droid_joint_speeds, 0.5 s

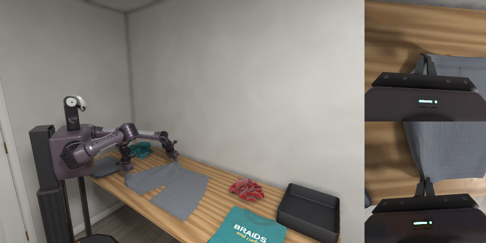R joints 111 4 -115 113 -61 11 -11, 345 27 54, 0 0 -100, 47 -88 0, 4. L joints 88 -5 -112 19 -63 -6 -33, 764 149 63, 45 24 -86, 48 -88 0, 8. Torso joints 669. Base. Camera 280 -1271 779, 35 91 -24, 93 -36 0

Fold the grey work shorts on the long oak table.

[0.19, 0.24, 0.10, 0.13, -0.11, 0.20, -0.06, 0.99, 0.04, -0.01, 0.00, 0.03, 0.01, -0.01, -0.02, 0.93, 0.000, 0.000, 0.000, 0.000]
